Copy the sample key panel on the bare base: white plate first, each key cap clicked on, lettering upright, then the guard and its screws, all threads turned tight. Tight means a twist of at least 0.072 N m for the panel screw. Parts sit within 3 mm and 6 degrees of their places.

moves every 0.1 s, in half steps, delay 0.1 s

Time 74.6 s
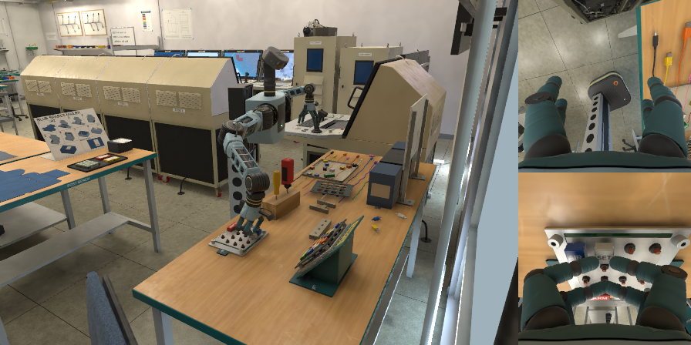C520 R484662545482598511449501414011t519486609i519513609m481506608r481496608e467582605 L577620827500600501570500429111t519566631i519434631m481434631r481566631e505585844

Rt500502499i500497499m500498499r500502499
Rt500498500i500502500m500502500r500498500
Rt500496499i500504499m500504499r500496499
Rt500493499i500508499m500509499r500490499
Rt500497500i500504500m500509500r500488500
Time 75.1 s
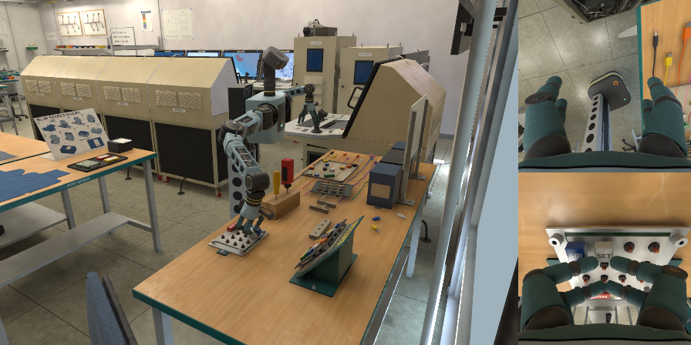C520 R484661545482598511449501414014t519485609i519515609m481508608r481494609e467581605 L577620828500600500570500429111t519566631i519434631m481434631r481566631e505584844

Rm500508501
hold
hold
R500498503
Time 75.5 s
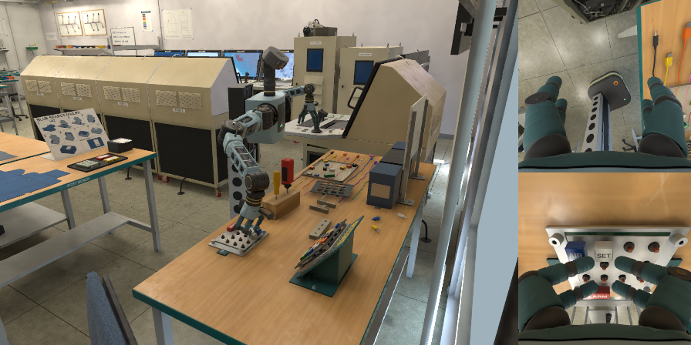C520 R484661545482598511449501414021t519481609i519519609m481518609r481483609e467581605 L577620828500600500570500429111t519566631i519434631m481434631r481566631e505584843

R500492503t500499500i500501500m500502500r500498500
R501478501
R512466510
R541462530500498500500t500499500e478498515
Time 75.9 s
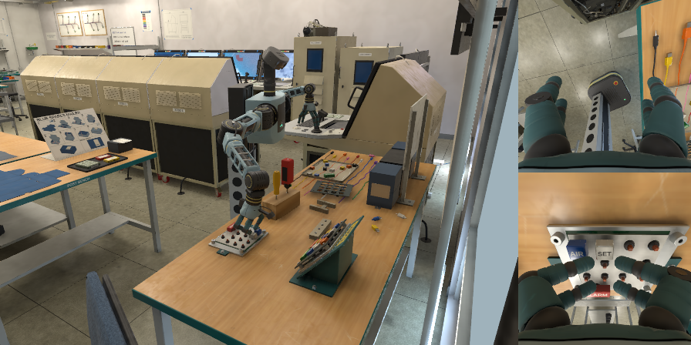C520 R484660545482598511449501414022t519481609i519519609m481519609r481481609e466581606 L577620828500600500570500429111t519566631i519434631m481434631r481566631e505584843

R573464552500496500500
R599468572500496500500
R614472585501494501500
R619474594503494500500e509502495
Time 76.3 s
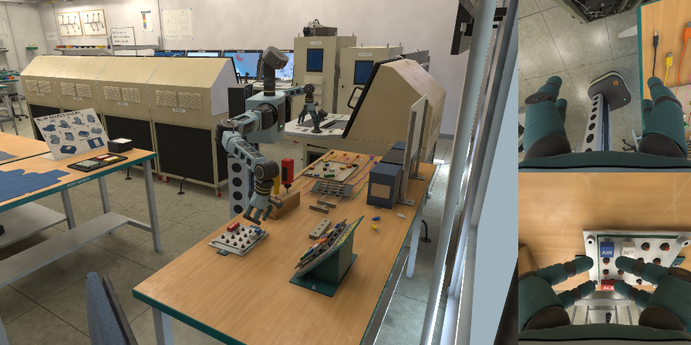C520 R495653553482598510450500413024t519480609i519520609m481520609r481480609e462580608 L577620828500600500570500429111t519566631i519434631m481434631r481566631e505584843

R622476597503494500500
R619478599501494499500
R616480602501494499500
R615482606501494499500
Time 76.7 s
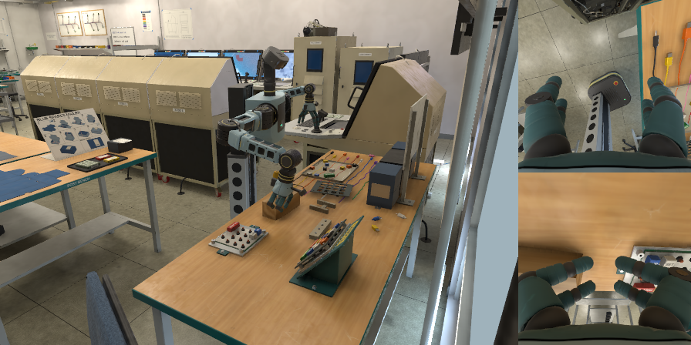C520 R516649569481598509454499411024t519480609i519520609m481520609r481480609e465580607 L577620828500600501570500429111t519566631i519434631m481434631r481566631e505584843

R612484609503494500500
R607486613503494500500
R604490616504494499500
R599492621504494499500
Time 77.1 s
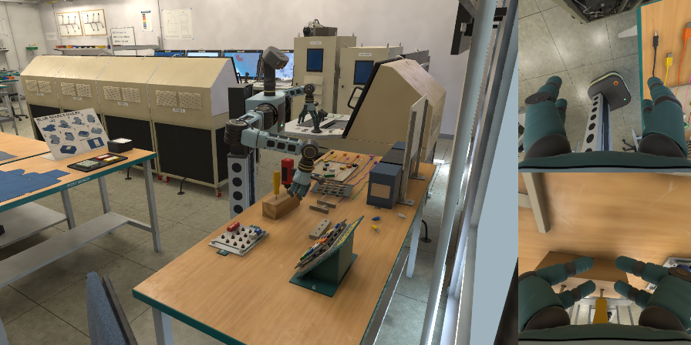C520 R536646589480598508457499410024t519480609i519520609m481520609r481480609e474579602 L577620828500600501570500429111t519566631i519434631m481434631r481566631e505584843

R594494625501494499500
R588496628501494499500
R584498632501494499500
R578502635503492500500e612498494 Le499500501
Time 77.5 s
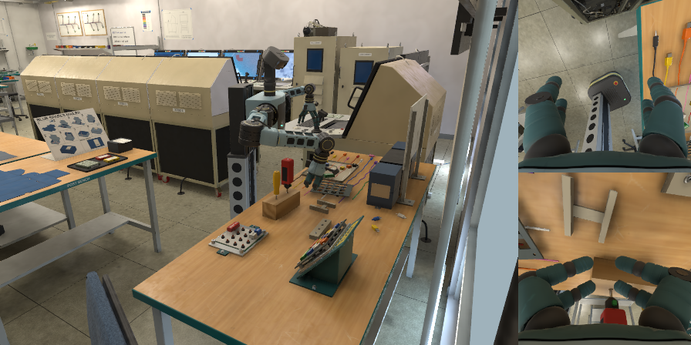C520 R554645611480598507461499408024t519480609i519520609m481520609r481480609e490579598 L577620828500600501570500429111t519566631i519434631m481434631r481566631e505584843

R572504640
R567504640501494499500
R559506644501494499500
R552508648503494497500
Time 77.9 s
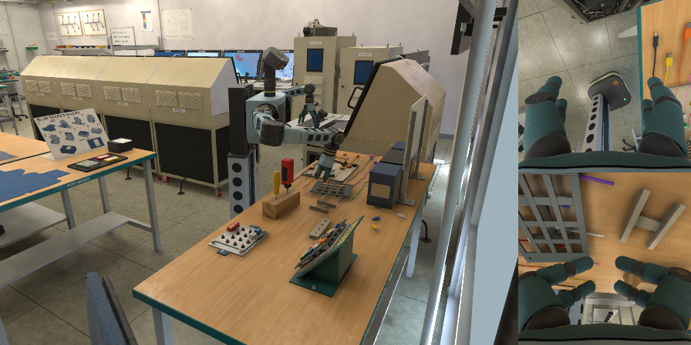C520 R567645635480598506465499406024t519480609i519520609m481520609r481480609e511579598 L577620828500600501570500429111t519566631i519434631m481434631r481566631e505584844

R548510649503494497500
R541512650503494497500
R535514650501494499500e616510572
R529516653501494499500e610508584 Le503502500
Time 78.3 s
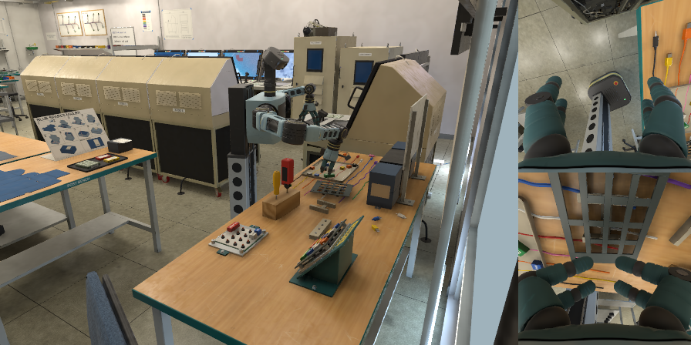C520 R577647662480598506469499405024t519480609i519520609m481520609r481480609e533581606 L577620828500600501570500429111t519566631i519434631m481434631r481566631e505584844

R524518652501494499500
R518522655503494497500
R514520653503494497500
R511524653
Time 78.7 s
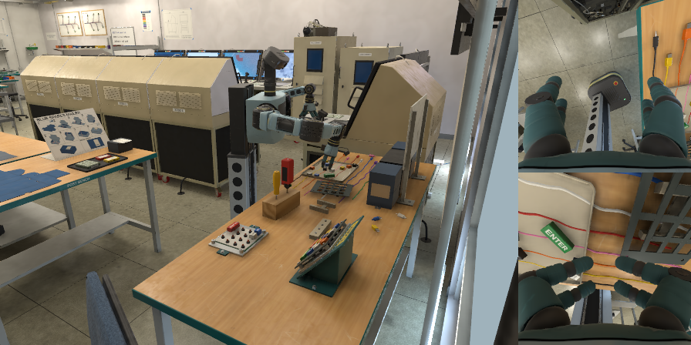C520 R582650689479598504473499404024t519480609i519520609m481520609r481480609e553583623 L577620828500600500570500429111t519566631i519434631m481434631r481566631e505585843

R508524653501496499500
R505524650501494499500
R502522637
R500518609503496497500
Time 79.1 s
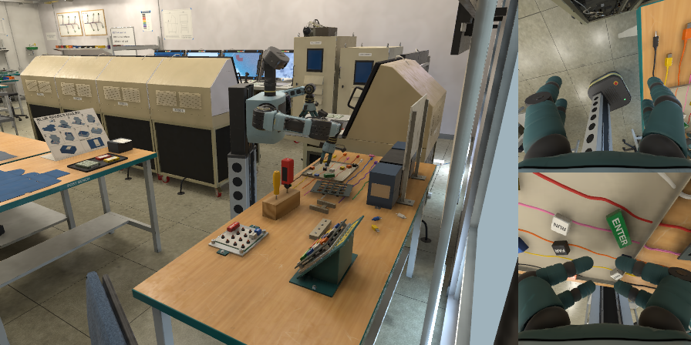C520 R584654716479598504476498403024t519480609i519520609m481520609r481480609e564588645 L577620828500600500570500429111t519566631i519434631m481434631r481566631e505584843

R498512575
R500506538
hold
hold
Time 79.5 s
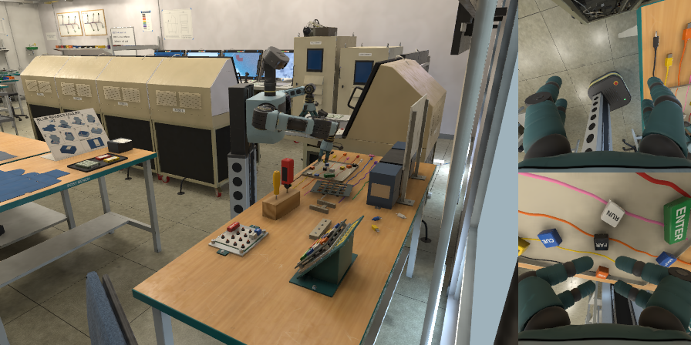C520 R584657732479598504478499403024t519480609i519520609m481520609r481480609e567590660 L577620828500600500570500429111t519566631i519434631m481434631r481566631e505584843

hold
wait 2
R496498498
hold
hold
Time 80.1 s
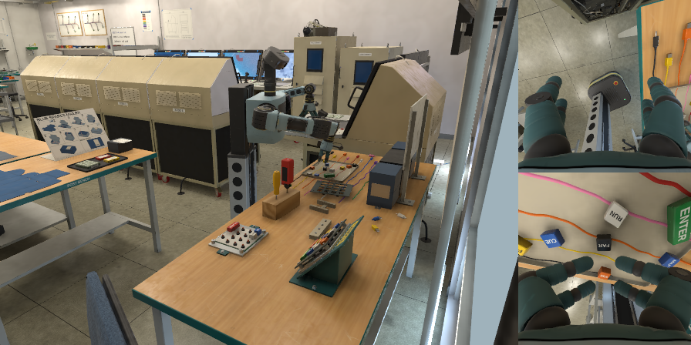C520 R584657732480598504478500403024t519480609i519520609m481520609r481480609e567590660 L577620828500600500570500429111t519566631i519434631m481434631r481566631e505584843

R496500498
hold
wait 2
R497520500
R497540500
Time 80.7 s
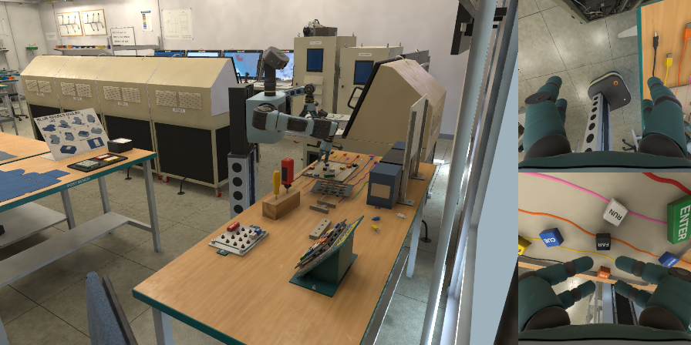C520 R584657732480598504478500403024t519480609i519520609m481520609r481480609e567590660 L577620828500600500570500429111t519566631i519434631m481434631r481566631e505584843

R497548500
R497540500t500505500i500495500m500495500r500505500
R499524499501500499500
R499510499t500505500i500495500m500495500r500505500
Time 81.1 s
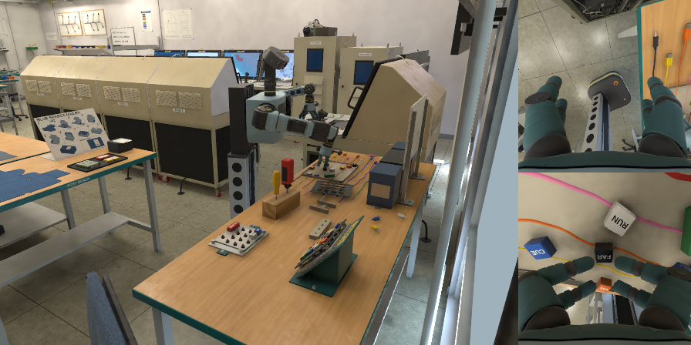C520 R584666733479598504478500403017t519483609i519517609m481517609r481483609e566594661 L577620828500600500570500429111t519566631i519434631m481434631r481566631e505585843

Rt500505500i500495500m500495500r500505500
Rt500499500i500500501m500495500r500505500
Rt500499500m500495500r500505500
Ri500500499m500495500r500505500
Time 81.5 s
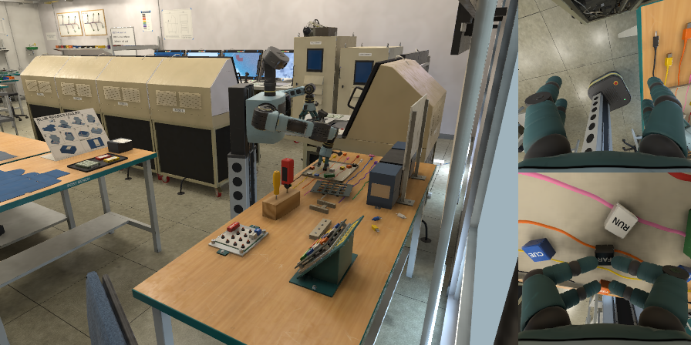C520 R584666733480598505478500402014t519485609i519515610m481512609r481488609e566594661 L577620828500600500570500429111t519566631i519434631m481434631r481566631e505584843

Rm500495500r500505500
Rm500495500r500505500
Rm500499500r500501500
Rt500503498i500495497m500497497r500502497
Ri500495498r500502497
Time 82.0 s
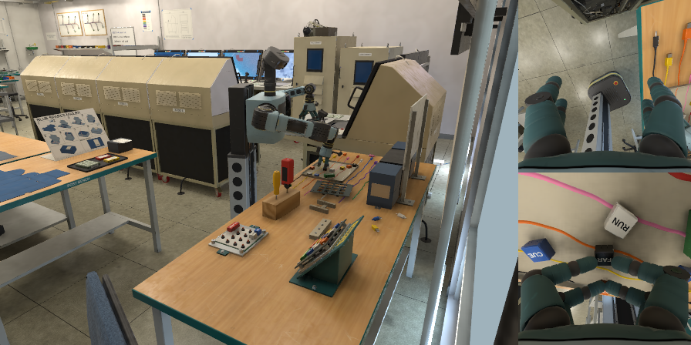C520 R584666732480598505478500403012t519485608i519514608m481507608r481493608e566594661 L577620828500600500570500429111t519566631i519434631m481434631r481566631e505584843

R499496499r500503498
R497482497t500502499m500497498r500503498
R498464491t500503499i500496498
R496454469500510500500r500503498
R495454442500522500500i500495497m500496498r500504498
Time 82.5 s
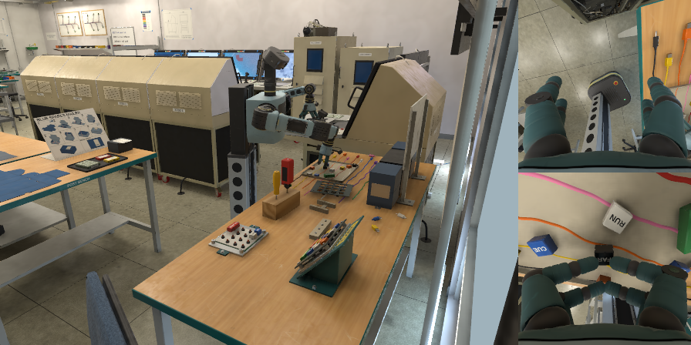C520 R584662732480598505477500403011t519486608i519513609m481506608r481494608e566593660 L577620828500600500570500429111t519566631i519434631m481434631r481566631e505585843

R492456403500536500500t500504498i500494496m500495497r500505497
R491456375500546500500t500505497i500493495m500494496r500506496
R489458355499552501500i500492495
R486458349500554503500t500506496i500491494m500493495r500507495
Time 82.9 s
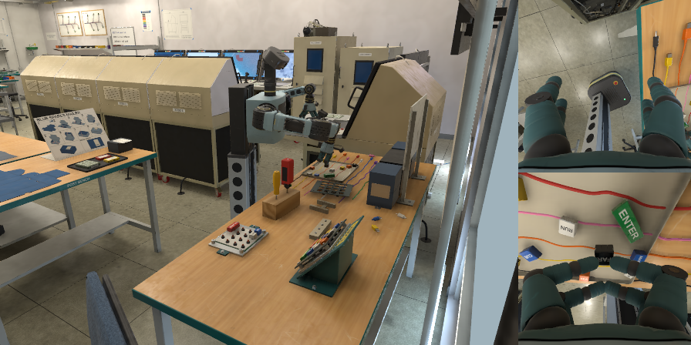C520 R583654714483598510456501410011t519486609i519513609m481506608r481494608e563588643 L577620828500600500570500429111t519566631i519434631m481434631r481566631e505585843

R485460348500554503500i500490494e415466369
R483462349500556503500t500507496i500490493m500492494r500508494
R480466349499556501500i500489493
R478468349500558503500i500489492r500509494
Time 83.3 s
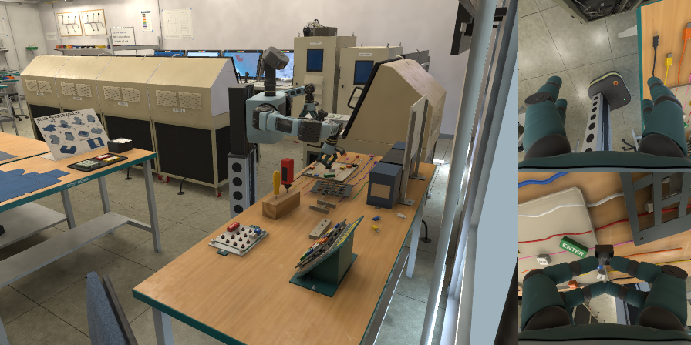C520 R581647687487598516428502431011t519486609i519513609m481505608r481495607e548582618 L577620828500600500570500429111t519566631i519434631m481434631r481566631e505585843

R475472349498558504500
R473476348498560504500
R468478347497562503500
R463480349499564501500
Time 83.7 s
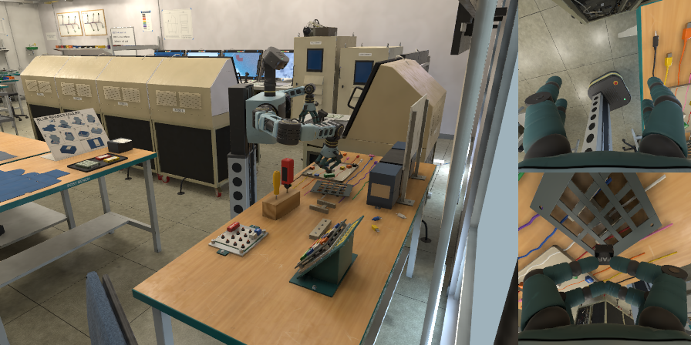C520 R577642660493598520408501462011t519486609i519514609m481506608r481495608e525580602 L577620828500600500570500429111t519566631i519434631m481434631r481566631e505585843

R456484350499564501500
R451488352499566501500
R445490355499566501500
R441492356499568501500
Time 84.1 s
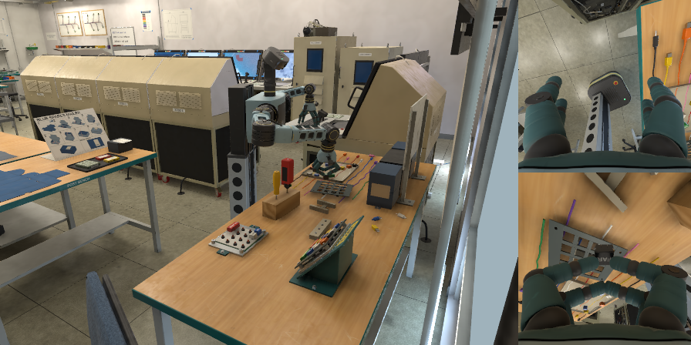C520 R568639630502598522400501507011t519486609i519514609m481506608r481495608e494579597 L577620828500600500570500429111t519566631i519434631m481434631r481566631e505585844

R432496359499568501500
R426500361499570501500
R419502365499572501500e407506532 Le501500499
R415504369499572501500
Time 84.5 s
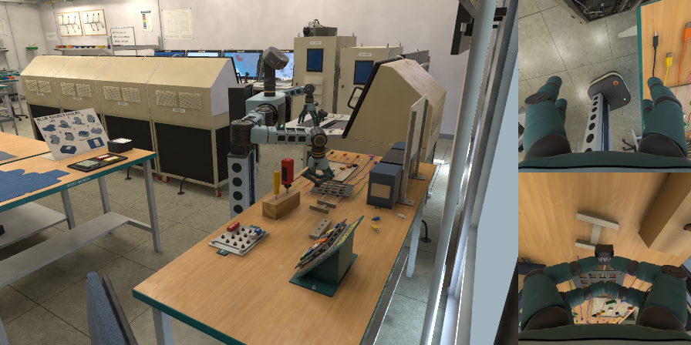C520 R558638608510598520410501543011t519486609i519514609m481506608r481495608e478579600 L577620828500600500570500429111t519566631i519434631m481434631r481566631e505585844

R410508373499572501500
R406514377500572503500
R403516380500572503500e446504533
R398518384499572501500e455506531
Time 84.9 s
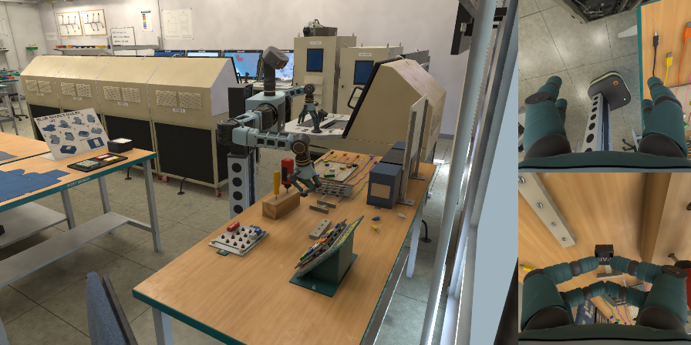C520 R542640585517597514437500578011t519486609i519514609m481506608r481495608e464580607 L577620828500600500570500429111t519566631i519434631m481434631r481566631e505585843

R395522387499572501500e459504530
R392524390499572501500e469500523
R391528391497572503500e480502516 Le497492500
R390530392497570503500e487506512
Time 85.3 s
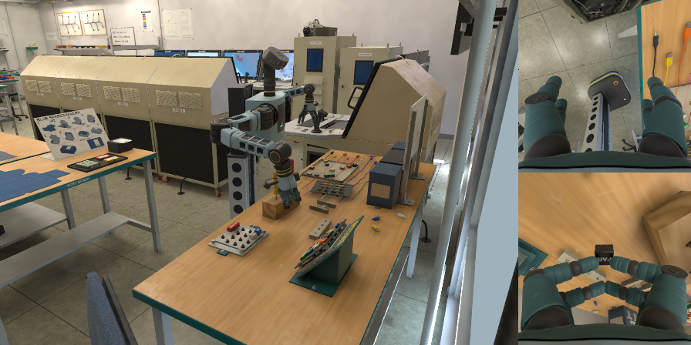C520 R524644564521597506477499597011t519486609i519514609m481506608r481495608e457580612 L577620828500600500570500429111t519566631i519434631m481434631r481566631e505585844

R389534395499570501500 Le497498500
R389538398499570501500
R391538402497570503500
R396534408497566503500
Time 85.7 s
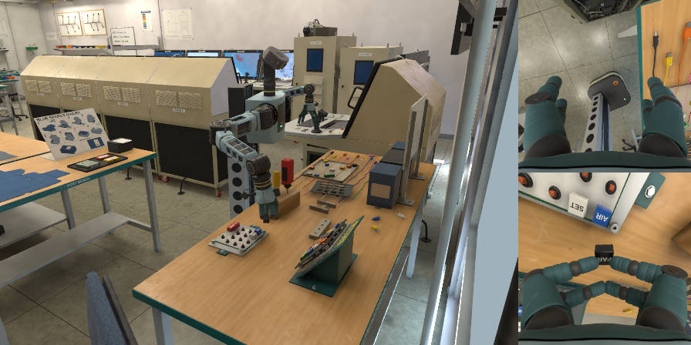C520 R502651543521598496526498597011t519486609i519514609m481506608r481495608e456583612 L577620828500600500570500429111t519566631i519434631m481434631r481566631e505585843

R414530424497554503500
R437522444497540503500
R464512467497524503500
R484502485
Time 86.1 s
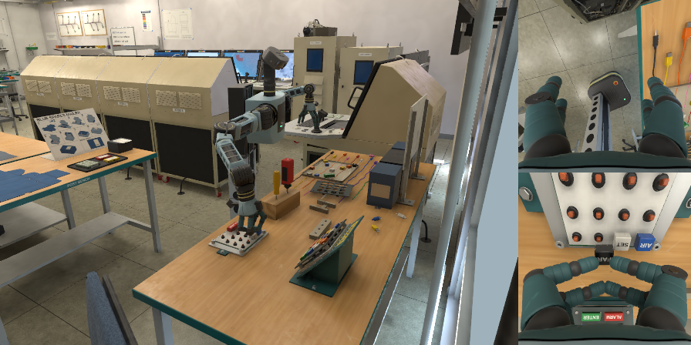C520 R490655532519598491550499587011t519486609i519514609m481506608r481495608e460583610 L577620828500600500570500429111t519566631i519434631m481434631r481566631e505585844

hold
Rt500505497i500491494m500494496r500505496
Rt500503499i500494496m500497498r500503498
hold
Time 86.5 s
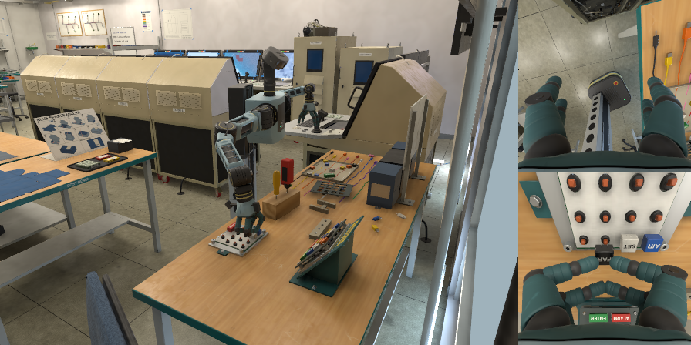C520 R489655531518598489552500585011t519486609i519513609m481506608r481495608e461583609 L577620828500600500570500429111t519566631i519434631m481434631r481566631e505585844

hold
R501500501
hold
hold
R501500501
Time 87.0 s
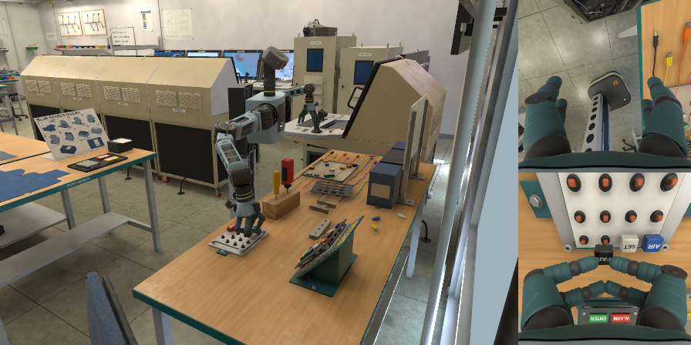C520 R489656531518598489552500585011t519486610i519513608m481506608r481494608e461583609 L577620828500600500570500429111t519566631i519434631m481434631r481566631e505585844

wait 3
R500512503t500506496i500492495m500494496r500506496
R500526506t500507495i500490493m500492494r500508494
R500534503
R500534503t500508495i500489493m500491494r500508494
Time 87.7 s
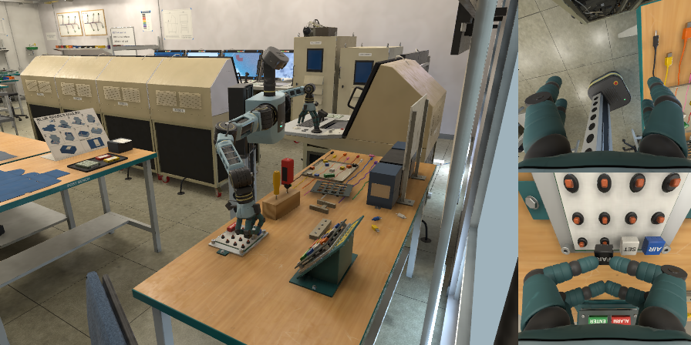C520 R489658532518598489552500585011t519486609i519513608m481506608r481495608e461584609 L577620828500600500570500429111t519566631i519434631m481434631r481566631e505585844

R501532501
R500528503
R499524501t500508494i500488491m500491492r500509492
R500520500t500510494i500486491m500489491r500511491
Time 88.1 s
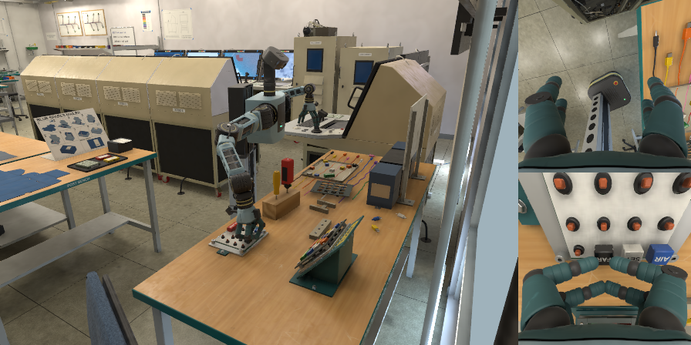C520 R489662532518598489552500585011t519486608i519513608m481505608r481495608e462585608 L577620828500600500570500429111t519566631i519434631m481434631r481566631e505585843

R499506499t500512493i500485489m500487488r500513488
R499492499t500513493i500483488m500485487r500514487
R499490499t500514491i500482486m500484485r500516485
R500490500t500515489i500479482m500483483r500517483
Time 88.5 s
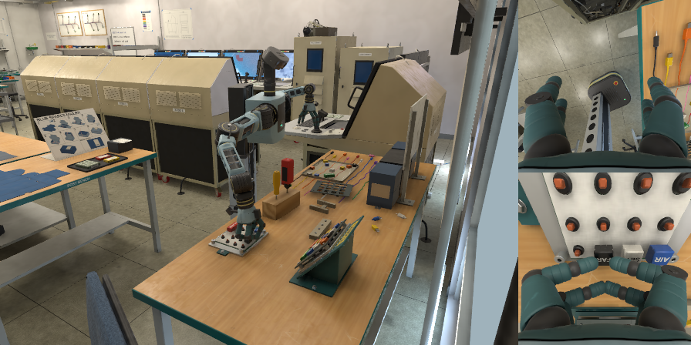C520 R489662532517598489552500585011t519486608i519513608m481505608r481495608e462584608 L577620828500600500570500429111t519566631i519434631m481434631r481566631e505585843

Rt500514488i500479480
hold
hold
Rt500508494i500487491m500490492r500510492
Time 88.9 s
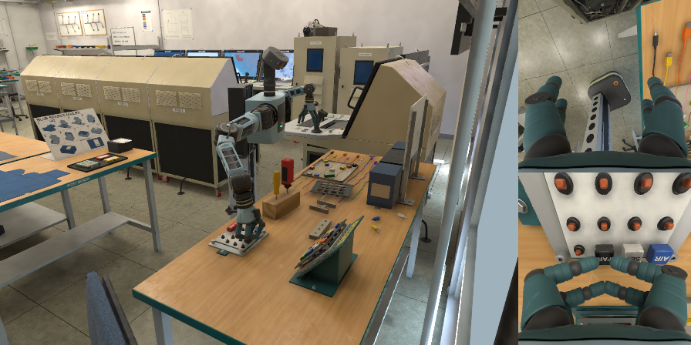C520 R489662532518598489552500585011t519486609i519514609m481505608r481495607e462584609 L577620827500600501570500429111t519566631i519434631m481434631r481566631e505585844

Rt500500501i500500501m500500501r500499500
Rt500498500i500502500m500502500r500498500
Rt500495500i500505500m500504500r500496500
R500498503t500494499i500507499m500511499r500490499
Rt500497500i500503499m500511500r500490500
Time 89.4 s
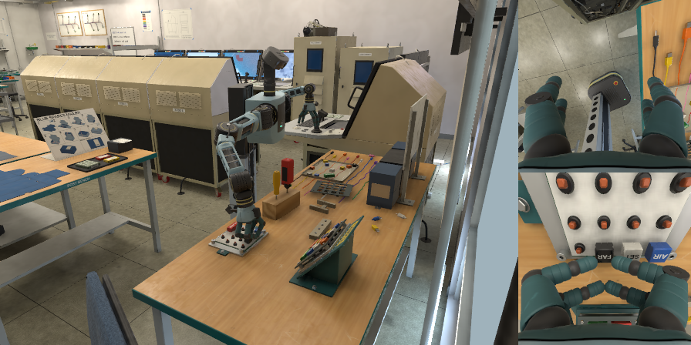C520 R489661532518598489552500585017t519483609i519517610m481508608r481492608e462584609 L577620828500600500570500429111t519566631i519434631m481434631r481566631e505585844

Rr500492501
hold
Rr500498501
R501498501
R501490501t500499500i500501500m500502500r500498500
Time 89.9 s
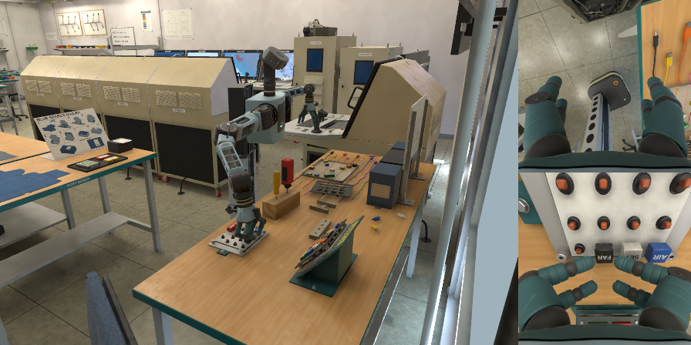C520 R489661532518598489552500585021t519481609i519519609m481518609r481482609e462584609 L577620828500600500570500429111t519566631i519434631m481434631r481566631e505585844

R501474501r500498500e493500504
R515464513500490500500
R542460537500468500500i500501500
R571462562500444500500
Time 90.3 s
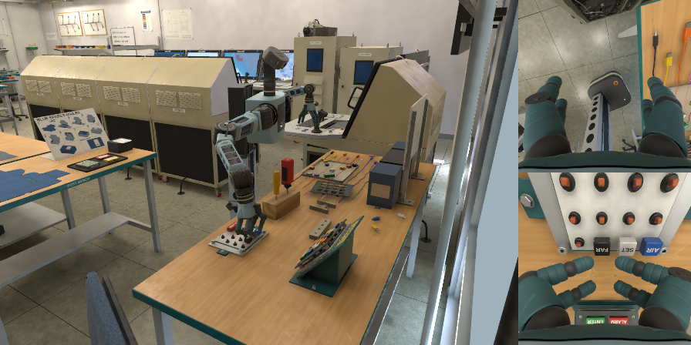C520 R492656534519598490546500589023t519480609i519520609m481520609r481480609e459583610 L577620828500600500570500429111t519566631i519434631m481434631r481566631e505584843

R594464582501428499500
R608468593501418499500e490494507
R614470599501412499500e497502503
R612472601501410499500
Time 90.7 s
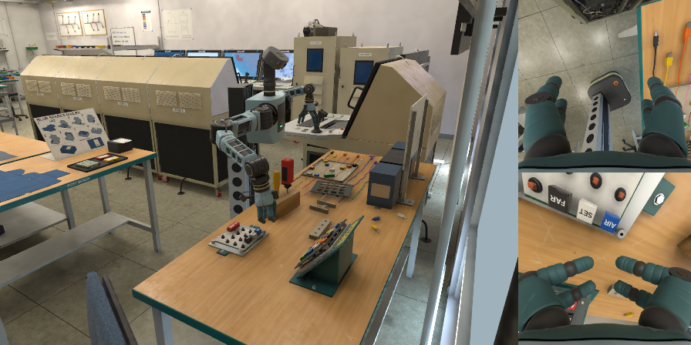C520 R507650548521598498506501600024t519480609i519520609m481520609r481480609e456581612 L577620828500600501570500429111t519566631i519434631m481434631r481566631e505585843

R611472602501410499500
R611474605503410500500
R609476606503410500500e538502473
R605478607503410500500
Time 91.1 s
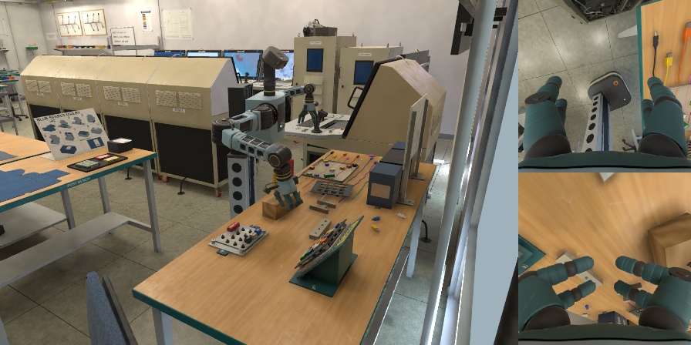C520 R527646566518598509453500588024t519480609i519520609m481520609r481480609e459580611 L577620828500600500570500429111t519566631i519434631m481434631r481566631e505584843

R602480607503410497500
R598482611503410497500
R595486614503412500500
R587488618503412500500
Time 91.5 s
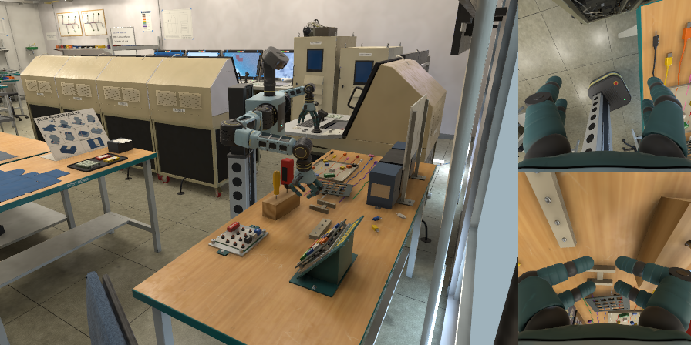C520 R545642586510598518413500549024t519480609i519520609m481520609r481480609e467580605 L577620828500600501570500429111t519566631i519434631m481434631r481566631e505585844

R582490621501412499500
R573492623501410499500
R567494626501410499500
R559498631503412500500
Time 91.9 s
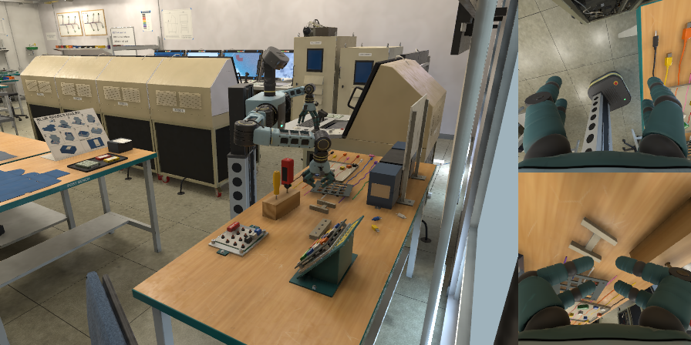C520 R559640608499598520400500496024t519480609i519520609m481520609r481480609e482579599 L577620828500600501570500429111t519566631i519434631m481434631r481566631e505585844

R553500634501412499500
R544502639501412499500e612494497 Le500498500
R537506643501412499500e617494506
R530508644501412499500e624494516
